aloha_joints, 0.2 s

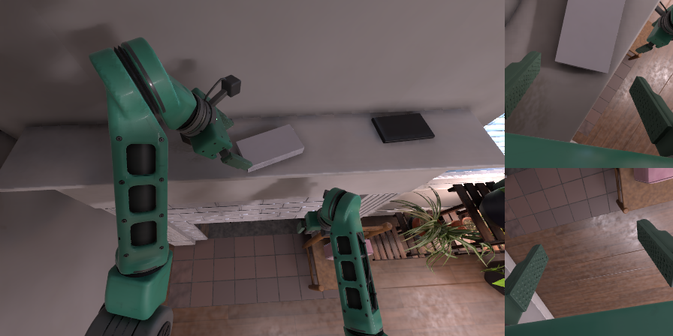R joints 0 -9 18 92 135 126 136, 416 -232 973, 0 0 -100, 0 -100 0, 104. L joints -13 14 52 69 143 148 75, 537 18 1333, 23 -43 -87, -94 -33 -8, 104. Torso joints 590. Camera 265 -3 1714, 48 -3 -88, -5 -100 0
[-0.231, 0.247, 0.903, 1.209, 2.496, 2.591, 1.301, 1.00, -0.008, -0.150, 0.312, 1.604, 2.361, 2.206, 2.369, 1.00, 0.590]

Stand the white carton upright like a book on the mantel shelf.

[-0.244, 0.309, 0.818, 1.169, 2.562, 2.519, 1.358, 0.95, -0.008, -0.149, 0.312, 1.604, 2.361, 2.206, 2.369, 1.00, 0.590]
